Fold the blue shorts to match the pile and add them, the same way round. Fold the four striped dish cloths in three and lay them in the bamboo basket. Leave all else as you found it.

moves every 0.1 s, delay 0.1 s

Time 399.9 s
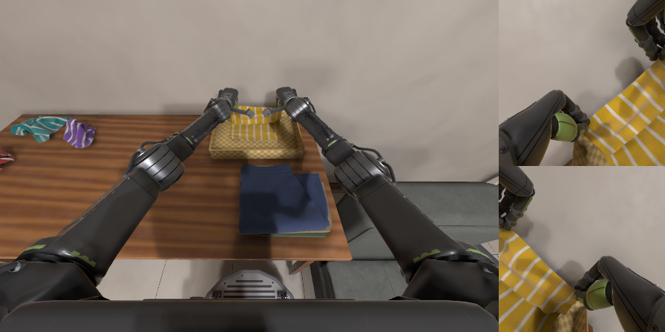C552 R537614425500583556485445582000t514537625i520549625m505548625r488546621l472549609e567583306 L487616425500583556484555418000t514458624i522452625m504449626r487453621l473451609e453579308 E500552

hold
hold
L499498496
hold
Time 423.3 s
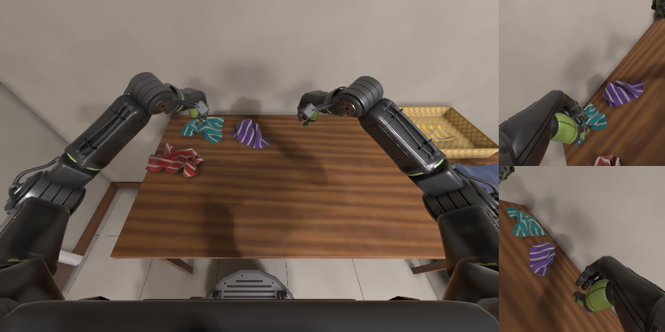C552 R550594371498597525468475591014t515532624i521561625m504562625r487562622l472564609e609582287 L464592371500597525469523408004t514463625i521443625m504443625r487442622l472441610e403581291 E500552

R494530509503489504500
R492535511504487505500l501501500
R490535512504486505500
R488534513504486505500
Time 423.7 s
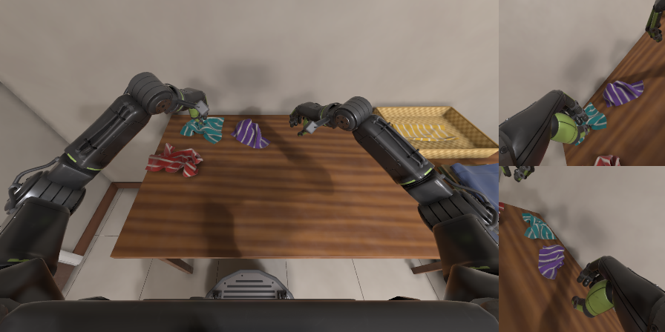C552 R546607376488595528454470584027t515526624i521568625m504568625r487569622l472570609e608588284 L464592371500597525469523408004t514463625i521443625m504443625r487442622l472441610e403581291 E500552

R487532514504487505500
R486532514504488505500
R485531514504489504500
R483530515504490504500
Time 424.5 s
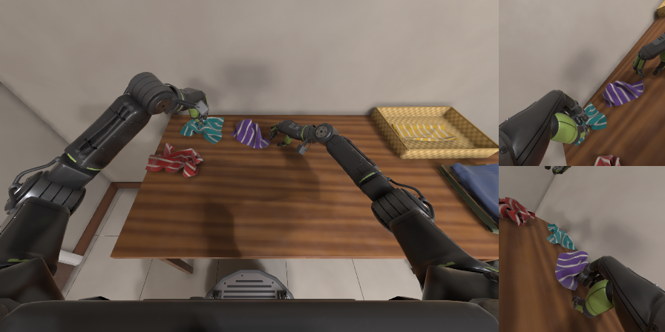C552 R531634390467590529435456561027t515526624i521568625m504568625r487569622l473570609e590597290 L464592371500597525469523408004t514463625i521443625m504443625r487442622l472441610e403581291 E500552

R490510506502496501500
R495504502502498500500
hold
hold
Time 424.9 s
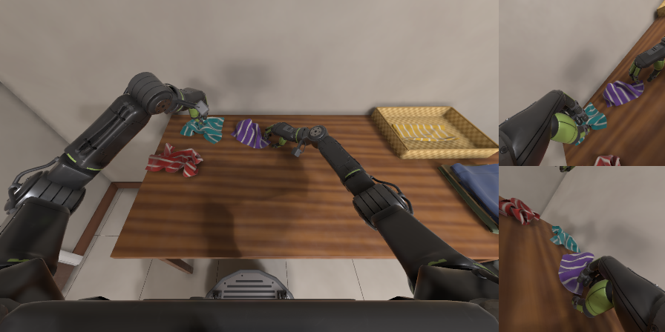C552 R527638392464588530432453556027t515526624i521568625m504568625r487569622l473570609e581598294 L464592371500597525469523408004t514463625i521443625m504443625r487442622l472441610e403581291 E500552

hold
hold
R500501500
R500503501
R498504502
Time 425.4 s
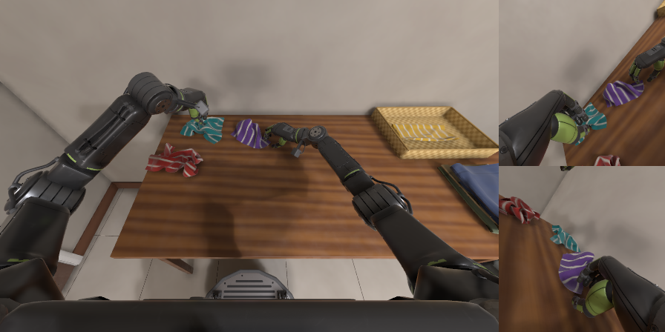C552 R527639393464588530432453556027t515526624i521568625m504568625r487569622l473570609e580598294 L464592371500597525469523408004t514463625i521443625m504443625r487442622l472441610e403581291 E500552

R497504504
R494502506
R492500506
R493499504500500500500
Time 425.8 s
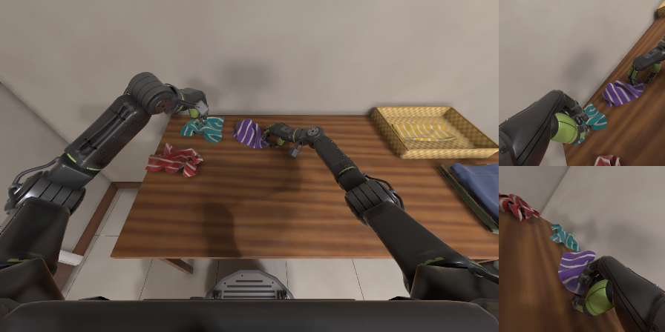C552 R525641395464588530432453556027t515526624i521568625m504568625r487569622l473570609e576597296 L464592371500597525469523408004t514463625i521443625m504443625r487442622l472441610e403581291 E500552

R495499502
hold
R499499499
hold
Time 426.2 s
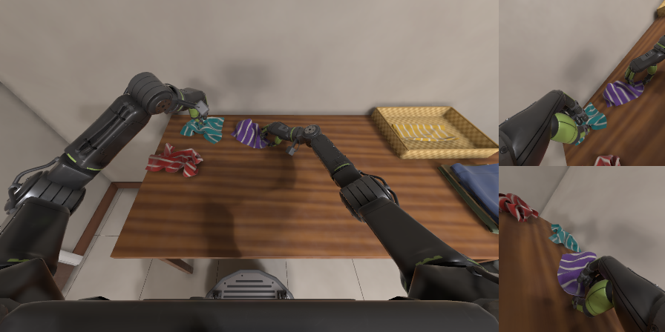C552 R523641397464588530432453556027t515526624i521568625m504568625r487569622l473570609e573596298 L464592371500597525469523408004t514463625i521443625m504443625r487442622l472441610e403581291 E500552

hold
Rt500505500i500496500m500495500r500494500l500495500
hold
Rt500505500i500496500m500495500r500494500l500495500
Rt500504500i500496500m500495500r500494500l500495500
Rt500504500i500496500m500495500r500494500l500495500
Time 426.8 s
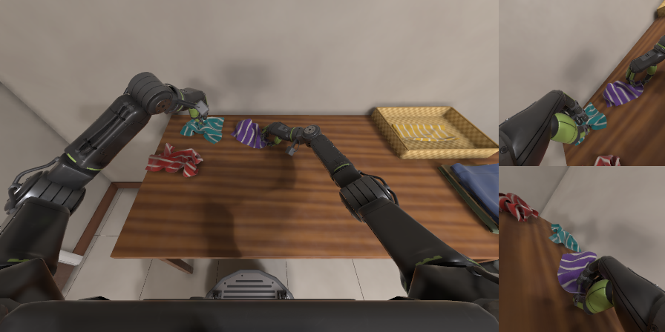C552 R523641397464588530432453556017t515531624i521563625m504562625r487562622l472565609e573596298 L464592371500597525469523408004t514463625i521443625m504443625r487442622l472441610e403581291 E500552

Rt500504500i500496500m500495500r500494500l500495500
Rt500504500i500496500m500495500r500494500l500495500
Rt500504500i500495500m500495500r500494500l500495500
Rt500504500i500495500m500495500r500494499l500495500
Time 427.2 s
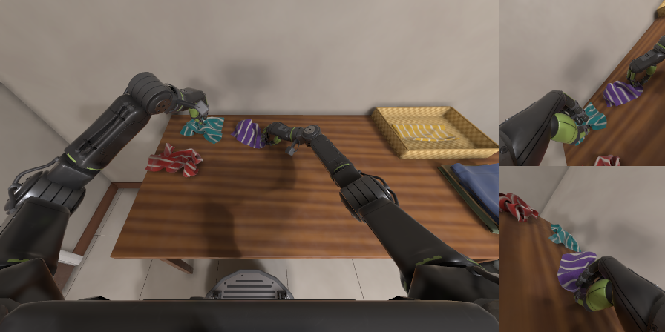C552 R523641397464588530432453556006t515536624i521558625m504556626r487554622l472558609e573596298 L464592371500597525469523408004t514463625i521443625m504443625r487442622l472441610e403581291 E500552

Rt500505500i500495500m500495500r500494499l500495500
Rt500505500i500495500m500494500l500495500
Rt500505500i500495500m500495500l501495500
Rt500507499i500494498
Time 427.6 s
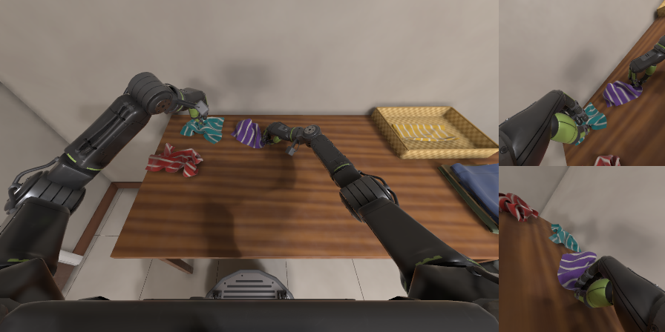C552 R523641397464588530432453556000t515539625i521553626m504550626r487547621l472551609e573596298 L464592371500597525469523408004t514463625i521443625m504443625r487442622l472441610e403581291 E500552

Rt500506499i499496499
Rt501511496i499494498m500495497
Rt501517493i498490496m501493496
Rt502522491i499488495m501492496
hold
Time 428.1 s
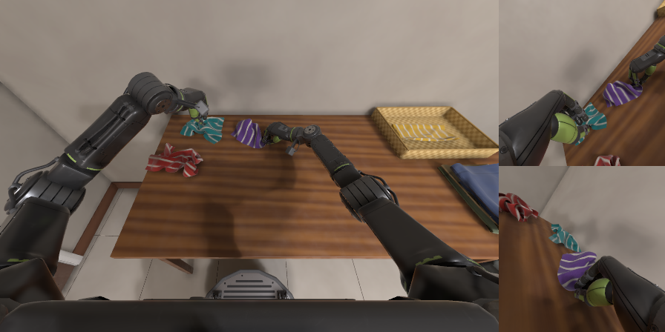C552 R523641397464588530432453556000t515540625i521551626m504549626r487547621l473549609e573596298 L464592371500597525469523408004t514463625i521443625m504443625r487442622l472441610e403581291 E500552

hold
hold
hold
hold
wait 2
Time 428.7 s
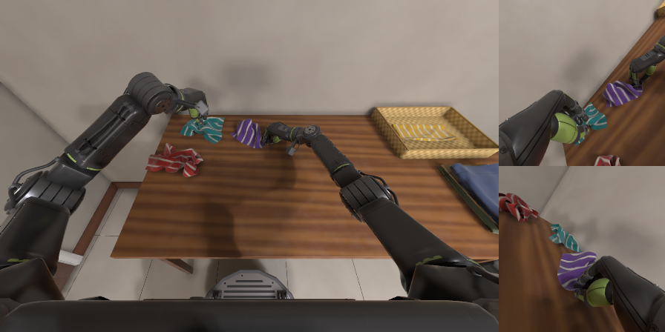C552 R523641397464588530432453556000t515540625i522551626m503548626r487547621l473549609e573596298 L464592371500597525469523408004t514463625i521443625m504443625r487442622l472441610e403581291 E500552

hold
hold
hold
hold
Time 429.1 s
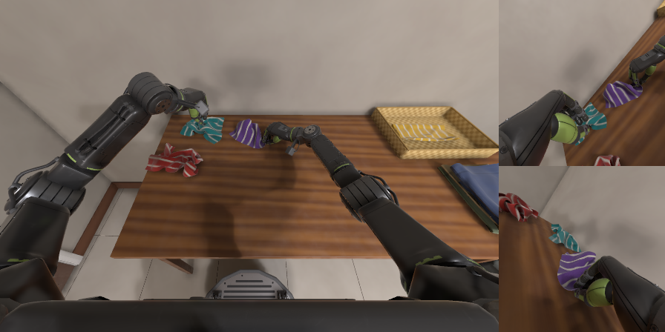C552 R523641397464588530432453556000t515540625i522551626m503548626r487547621l473549609e573596298 L464592371500597525469523408004t514463625i521443625m504443625r487442622l472441610e403581291 E500552

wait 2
R501496498500501500500
R503492497499502500500
R505487495499503499500
R506483493499504499500
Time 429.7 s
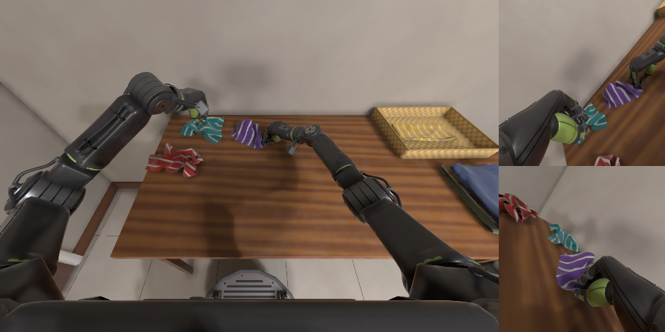C552 R524639396465589530433454558000t515540625i522551626m503548626r487547621l473549609e575596297 L464592371500597525469523408004t514463625i521443625m504443625r487442622l472441610e403581291 E500552

R506482492499504499500
R506483492499504499500e521495496
R505486494
R503490495499501500500
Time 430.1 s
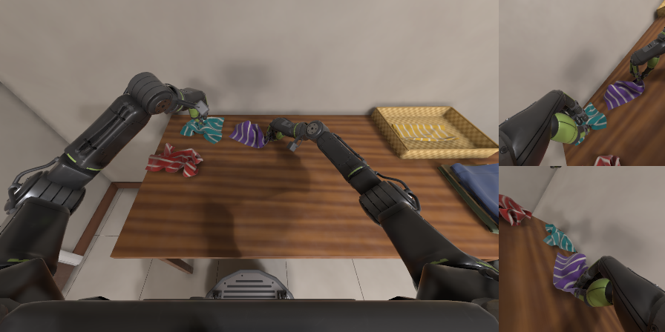C552 R527632393468590531436456563000t515540625i522551626m503548626r487547621l473549609e584596295 L464592371500597525469523408004t514463625i521443625m504443625r487442622l472441610e403581291 E500552

R501495497
R500497499500501500500
hold
hold
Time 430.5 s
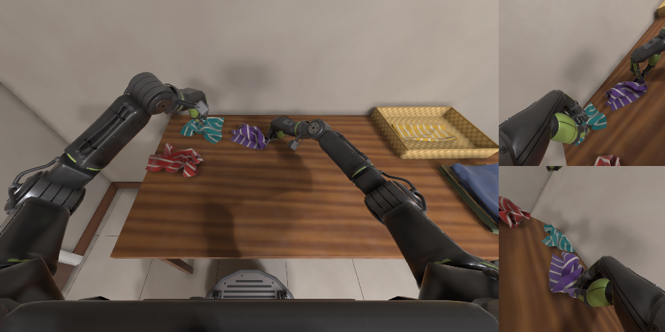C552 R527631393469590531437456564000t515540625i522551626m503548626r487547621l473549609e587595294 L464592371500597525469523408004t514463625i521443625m504443625r487442622l472441610e403581291 E500552

hold
hold
hold
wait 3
R501495497500501500500
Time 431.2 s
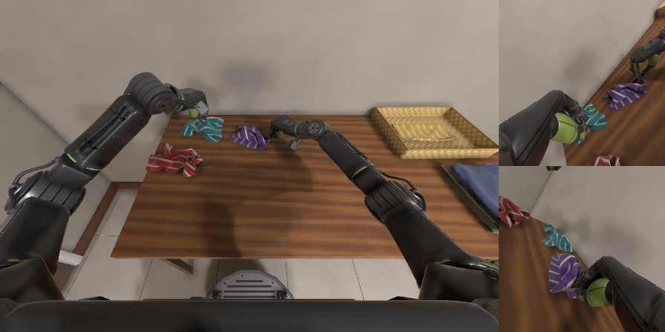C552 R527631393469590531437456564000t515540625i522551626m503548626r487547621l473549609e587595294 L464592371500597525469523408004t514463625i521443625m504443625r487442622l472441610e403581291 E500552

R502489494500502500500
R504480489500505501500
R505474486499507502500
R505470485499508502500
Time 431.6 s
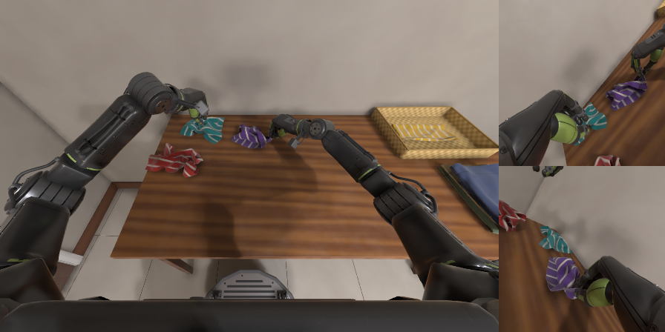C552 R528625390469590532441456567000t515540625i522551626m503548626r487547621l473549609e591594292 L464592371500597525469523408004t514463625i521443625m504443625r487442622l472441610e403581291 E500552

R504468484499508501500
R503467484498508501500
R503468484498508502500
R503468484498508503500
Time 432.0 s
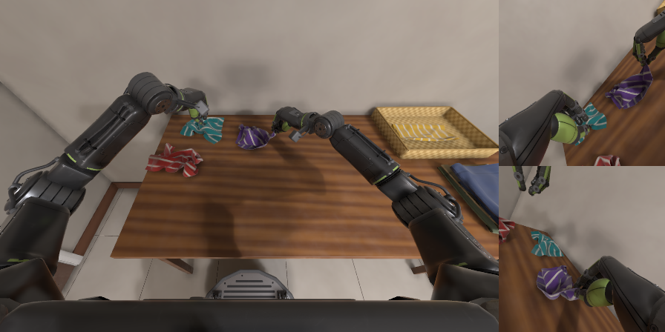C552 R530612384472590534450456574000t515541625i522551626m503548626r487547621l473549609e599592289 L464592371500597525469523408004t514463625i521443625m504443625r487442622l472441610e403581291 E500552

R502468484498508503500
R502467485498508504500
R501468485498507504500
R501468484498507504500
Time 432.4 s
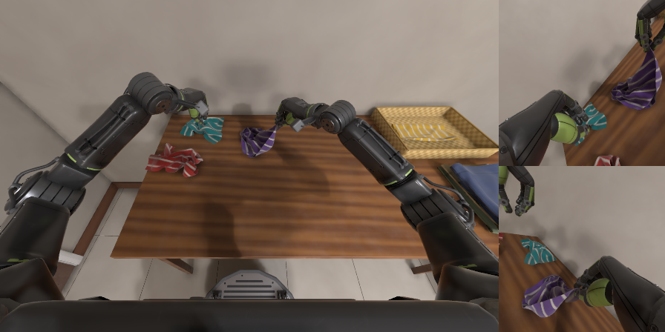C552 R531598377471589535462456581000t515541625i522551626m503548626r487547621l473549609e603591287 L464592371500597525469523408004t514463625i521443625m504443625r487442622l472441610e403581291 E500552

R501467484498507505500
R501467485498508505500
R501467485497508504500
R501467485497507504500
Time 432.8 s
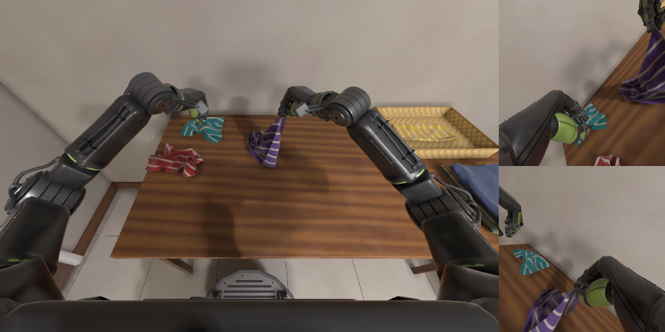C552 R531585371469588536474456586000t516541625i522551626m503548626r487547621l473549609e604590287 L464592371500597525469523408004t514463625i521443625m504443625r487442622l472441610e403581291 E500552

R501467486498507504500
R501467486497507505500
R501467487497507505500
R502467487496506505500
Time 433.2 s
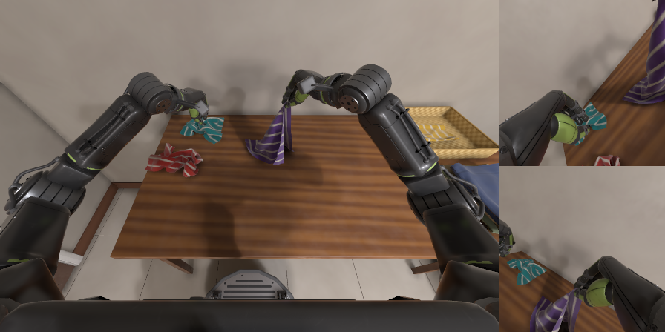C552 R532571365466587536487458590000t516541625i522551626m503548626r487547621l473549609e603586290 L464592371500597525469523408004t514463625i521443625m504443625r487442622l472441610e403581291 E500552

R502466488496506505500
R502466489497506505500e497481512
R502469490497506505500
R502477492497504504500
